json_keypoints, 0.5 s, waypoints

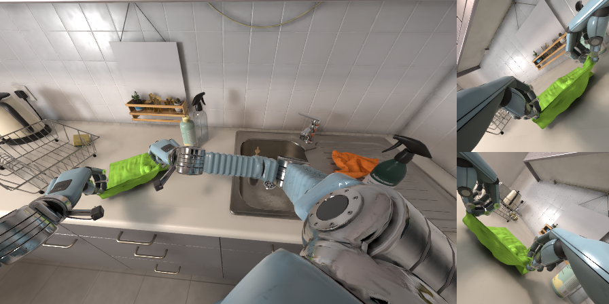R 579 -128 76, 26 2 -97, 96 10 26, 0, tips 16 80 126, 25 93 127, 7 95 128, -11 90 123, -28 93 107. L 600 68 76, 25 -8 -97, -92 30 -26, 0, tips 16 -79 126, 25 -88 127, 7 -90 127, -11 -90 122, -28 -93 106. Camera 105 -55 482, 58 -49 -65, -65 -76 0
{"right": {"points": [548.7, -130.8, 192.0, 569.8, -129.2, 73.5, 589.0, -127.3, 78.6], "thumb": [15.5, 79.9, 126.2], "index": [24.6, 93.0, 127.1], "middle": [6.6, 95.4, 127.8], "ring": [-10.9, 89.6, 122.6], "little": [-28.0, 92.7, 106.7]}, "left": {"points": [570.0, 77.5, 192.1, 590.8, 70.7, 73.7, 609.1, 64.8, 78.9], "thumb": [16.1, -78.7, 125.8], "index": [25.0, -88.5, 127.0], "middle": [7.5, -90.0, 127.1], "ring": [-11.1, -89.9, 122.4], "little": [-28.1, -93.0, 106.4]}}

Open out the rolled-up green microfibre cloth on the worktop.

{"right": {"points": [510.5, -125.7, 139.8, 525.7, -124.4, 20.3, 545.7, -122.3, 24.6], "thumb": [17.8, 95.6, 119.9], "index": [22.6, 83.9, 123.8], "middle": [6.1, 88.2, 125.4], "ring": [-11.0, 90.3, 122.7], "little": [-27.9, 93.3, 106.6]}, "left": {"points": [532.3, 80.5, 139.8, 547.4, 75.8, 20.5, 566.0, 69.8, 24.7], "thumb": [17.1, -90.3, 120.6], "index": [22.4, -80.8, 123.9], "middle": [6.5, -85.0, 125.2], "ring": [-11.1, -89.8, 122.5], "little": [-28.0, -92.9, 106.3]}}
